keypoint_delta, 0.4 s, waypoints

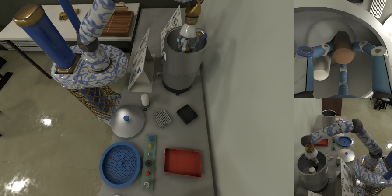R 179 529 590, -2 99 -17, -99 -4 -12, 44, tips 0 -30 146, 27 15 146, -25 15 146. Camera 1593, -6 87 48, 100 7 0

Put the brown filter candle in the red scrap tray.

R500488500486499498515500502t500516494i483487492m518487492
